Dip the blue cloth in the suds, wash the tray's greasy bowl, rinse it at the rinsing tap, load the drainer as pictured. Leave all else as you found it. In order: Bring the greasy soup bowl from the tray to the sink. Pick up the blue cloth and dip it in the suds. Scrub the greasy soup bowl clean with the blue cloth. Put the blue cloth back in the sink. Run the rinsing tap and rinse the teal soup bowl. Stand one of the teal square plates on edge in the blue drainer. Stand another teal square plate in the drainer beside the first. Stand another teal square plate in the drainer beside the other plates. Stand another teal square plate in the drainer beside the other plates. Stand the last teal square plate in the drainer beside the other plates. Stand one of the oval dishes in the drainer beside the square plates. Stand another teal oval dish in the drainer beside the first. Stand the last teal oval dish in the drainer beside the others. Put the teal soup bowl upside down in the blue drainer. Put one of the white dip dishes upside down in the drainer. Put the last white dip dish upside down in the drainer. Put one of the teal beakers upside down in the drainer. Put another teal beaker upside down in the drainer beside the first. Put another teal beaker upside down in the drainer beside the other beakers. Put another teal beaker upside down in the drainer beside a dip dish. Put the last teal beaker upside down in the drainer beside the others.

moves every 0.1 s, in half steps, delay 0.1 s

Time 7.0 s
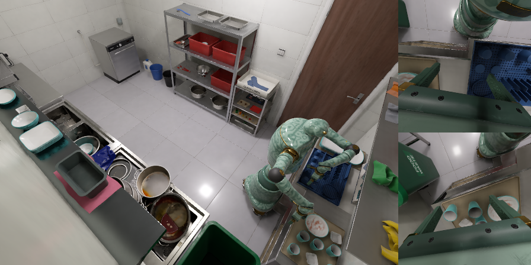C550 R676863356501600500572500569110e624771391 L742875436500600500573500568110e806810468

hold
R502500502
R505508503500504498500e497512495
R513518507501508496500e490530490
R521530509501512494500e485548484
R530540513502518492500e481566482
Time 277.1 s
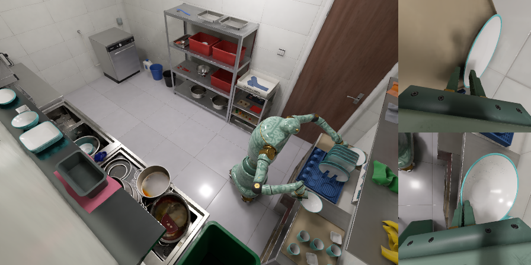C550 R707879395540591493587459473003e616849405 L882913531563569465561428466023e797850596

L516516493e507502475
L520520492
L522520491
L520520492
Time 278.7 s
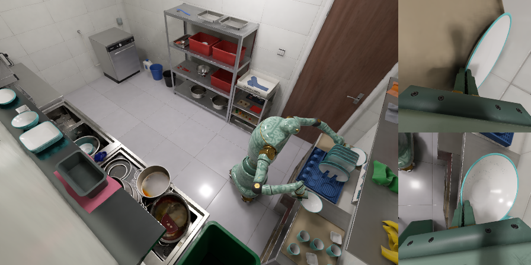C550 R707879394540591493587459473003e616850405 L890918527562570465561429466003e799853584

L498428502
L500416500
L502424498
L502442498
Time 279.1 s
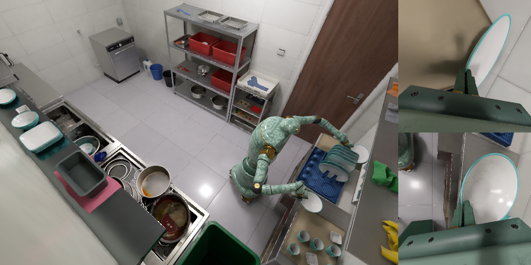C550 R707879394540591493587459473003e616849405 L890903528562570466561429466003e799847589

L500464498
L500484500
hold
hold
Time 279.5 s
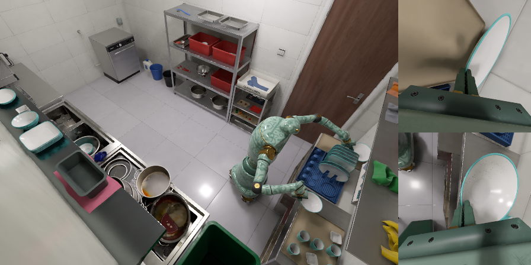C550 R707879394540591493587459473003e616850405 L890898527562570465561429466003e799846590

hold
hold
L495482505505502497500e498486508
L490462510511506496500e499474512
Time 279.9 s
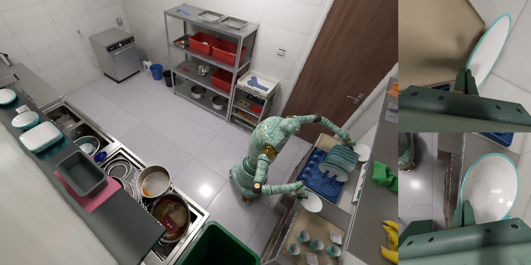C550 R707879394540591493587459473003e616850405 L890898528563570466561429465003e799845590

L484436517519510496500
L479418522526512495500
L476404526530514494500
L473396529532516495500
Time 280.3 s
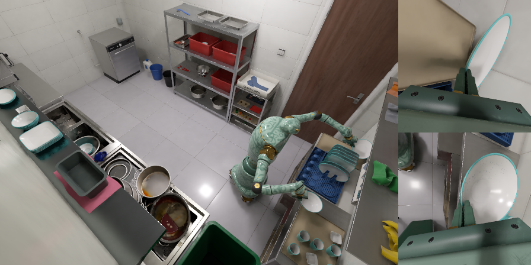C550 R707879394540591493587459473003e616849405 L885879533562574475554436445003e797837595

L473390529534518495500
L473392529534518493500
Re500500500 L473392529534516493500e493456505
L473392529534516493500e492454500
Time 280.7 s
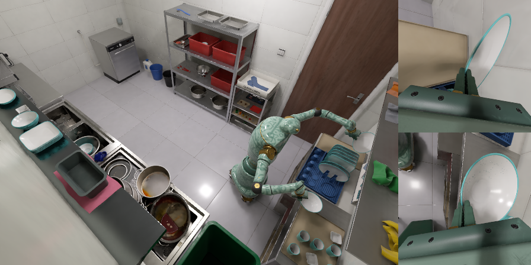C550 R707879394540591493587459473003e616850405 L880859538562577485545449427003e795829597

L472394525534516495500
L468400518534516495500
L455418499532516495500
L444438474530514494500
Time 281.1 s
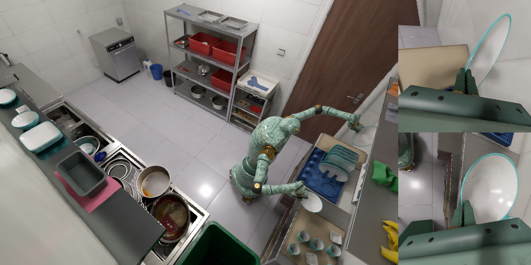C550 R707879395540591493587459473003e616849405 L872838541564577498533470410003e794820596

L433460451528514494500
L424474435528514496500
L419482427527512498500e497458456
L418482425525512497500
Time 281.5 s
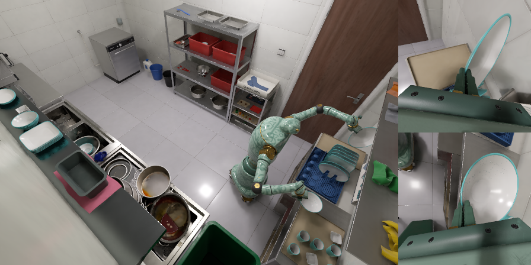C550 R707879395540591493587459473003e616849405 L858833529566575506524486404003e794813589

L416482427526514495500
L416482427526514495500
L416482425526512495500
L416484425525512497500
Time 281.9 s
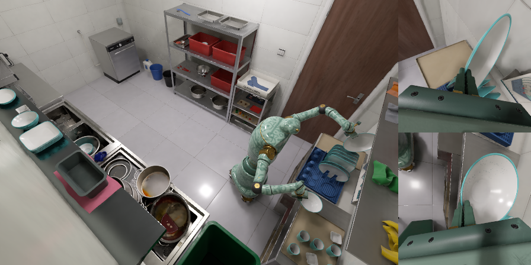C550 R707879395540591493587459473003e616849405 L841830514569571514515504401003e792804577

L418482425526512495500
L418482425526512495500
L418482425526514495500
L417482427525514497500
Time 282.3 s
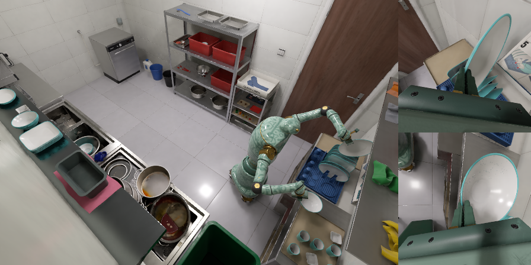C550 R707879394540591493587459473003e616849405 L824826498572566521506524403003e784794559

L419480429526512495500
L419480429526512495500
L419482427524514495500
L421484428524514495500
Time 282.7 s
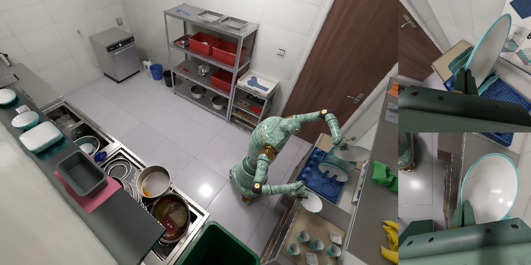C550 R707879394540591493587459473003e616849405 L806823482576560526498542409003e771787540

L430496436522512494500
L442514447519510496500
L463544463515508497500
L483572482509504498500
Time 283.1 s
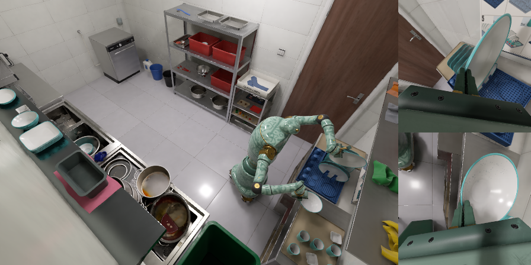C550 R707879394540591493587459473003e616849405 L794826470579554529493555417003e761788526

L497596495506504499500
L502602498504502499500
L506602501502502498500
L504594501502502498500
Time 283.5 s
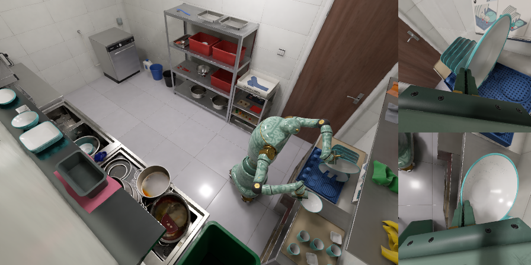C550 R707879394540591493587459473003e616849405 L794850469581552529492559419003e765797521

L503572503
L502544502502500500500e515530489
L500520502
hold
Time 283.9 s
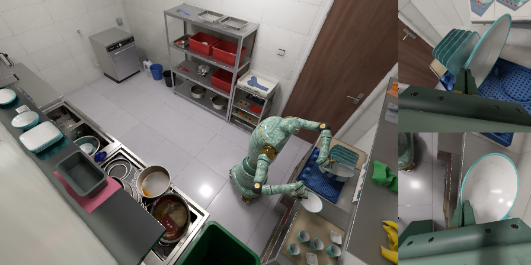C550 R707879394540591493587459473003e616849405 L795859469580552530491560420003e768804518

hold
L498498502
hold
hold
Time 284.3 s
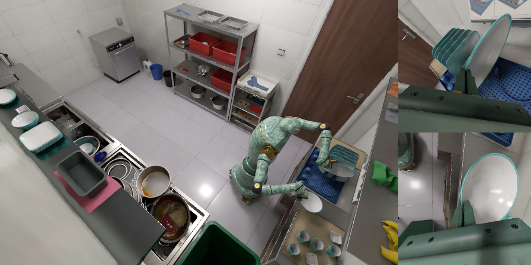C550 R707879394540591493587459473003e616849405 L795859469580552530491560420003e768804518

hold
L506502499503500503500
L515510499509498508500
L524524495513498515500
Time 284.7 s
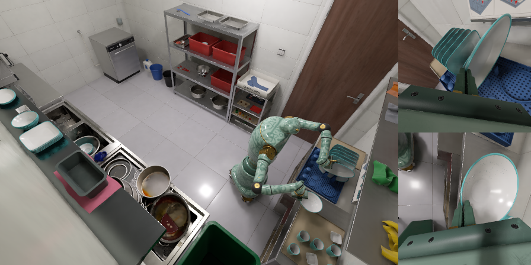C550 R707879394540591493587459473003e616849405 L796860469578553532490562422003e769806518

L528534492516498520500
L529548490517498524500
L527558487517498526500
L525560489515500526500
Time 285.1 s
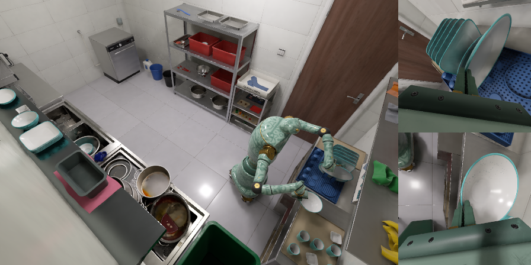C550 R707879394540591493587459473003e616849405 L803872466565563542478569431003e772818514

L521558490513500525500
L515548495509500522500
L513538499506500518500
L508524502502500509500
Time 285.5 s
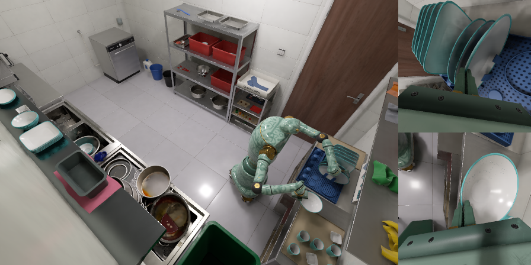C550 R707879394540591493587459473003e616849405 L806881465555569547468569435003e773829511

L503514503499500504517
hold
hold
hold
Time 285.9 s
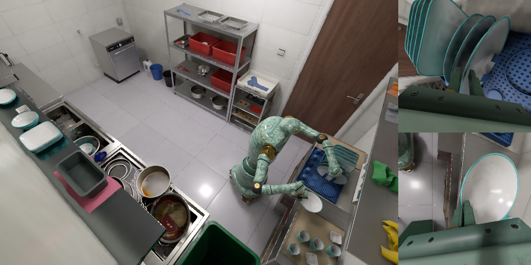C550 R707879394540591493587459473003e616849405 L807883466554570546466568435020e773831511

hold
hold
R504496501494494501500 L495494497
R510494502487488503500 L491488494
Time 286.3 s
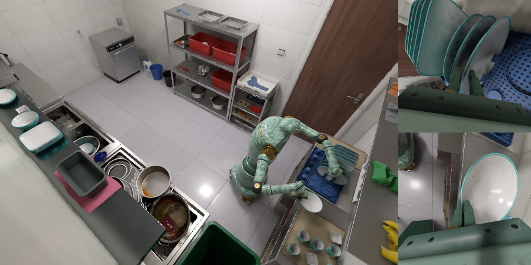C550 R707879394540591492588459475003e616850405 L806883465554570547466568435020e773831511

R516492501476480507500 L484480488
R524488501467472511500 L479474485
R528486502463466512500 L477470483500502500500
R530486502460464514500 L480470488500502502500
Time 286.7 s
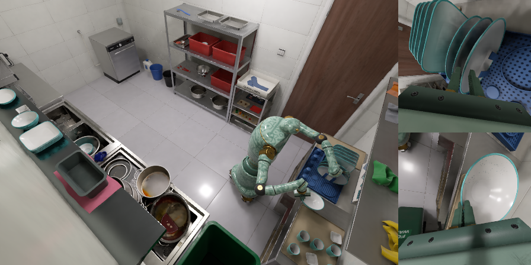C550 R713877394535591477594465506003e625853402 L802877462554570546466568436020e769828508

R530486502460464514500 L490474500497506505500
R532484503460464514500 L501478513494510507500
R534484503460464514500 L513484525494514511500
R534484503461464512500 L518488532493518513500
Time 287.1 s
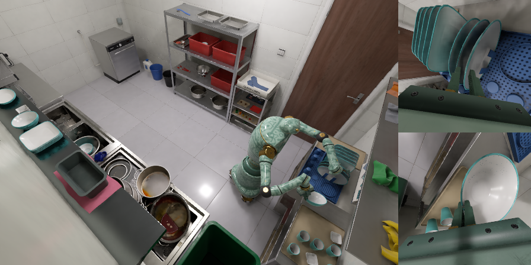C550 R720874395533585460591483539003e636855400 L803873465553575539456563436020e774823514

R532484503461464512500 L519490537491520514500
R532484503460464514500 L520488539491520514500
R534482505460466514500 L520490539491518514500
R536482504460464514500 L520490539491520514500
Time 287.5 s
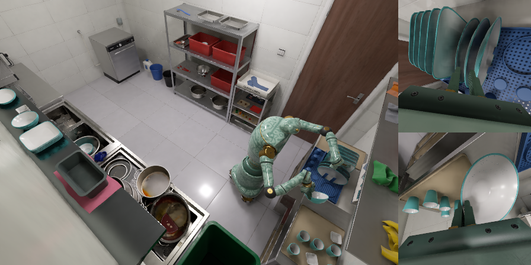C550 R727871395537575445578508563003e644858400 L807871473550583525441554440020e786821529

R534482503460464514500e532524505 L520490539491520512500
R534484505460464514500 L520488539493518513500
R535484508461464512500 L518490539493518515500
R539484510460466514500 L518488539491520514500
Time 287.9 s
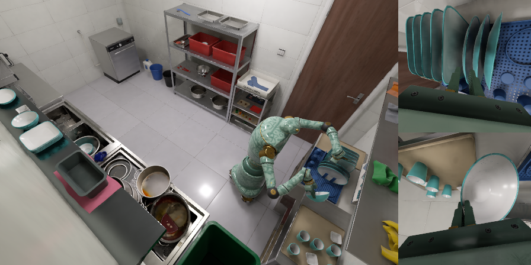C550 R735868396546561436557536574003e650862401 L812869481544589513427543447020e795824544

R545484520458470514500 L518490539491520512500
R557486531456474513500 L519490537493518513500
R570490544452480512500 L519490537493518515500
R578492554448484511500 L518488539491520514500
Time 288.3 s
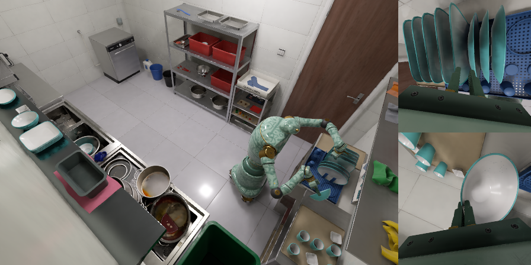C550 R746866401551546427541562567003e661866404 L815867487537593503418534454020e799828557

R583492563446486511500 L512492541491520514500
R586490568448486511500e593498534 L501494541491520514540
R588490568448486511500e589484533 L487500542493518515540
R586490568446486511500e585476535 L476504544493518513540
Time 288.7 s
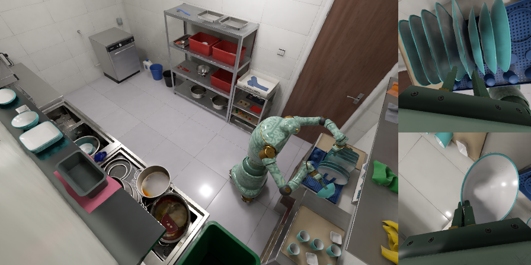C550 R767864416556517419527589537003e682867411 L815867497525596491408521467060e801832571

R586492568446486511500e580470538 L468508542491520512528
R586492568448486511500e577464543 L466508544491520514500
R584500565453488510500e572464546 L464508545493518515500
R579512560457488509500e567470551 L464508545493518515500
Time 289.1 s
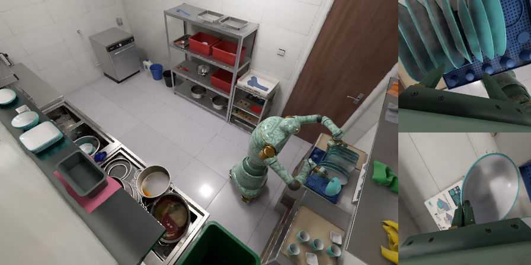C550 R783863429562494421519598507003e698860421 L809868506515597483403511478088e800837584

R570532546470492508500 L466508542493518515500
R556548533483494504500 L469506538493516513500
R539550521 L473506529494514509500
R523540509 L481502521496510507500
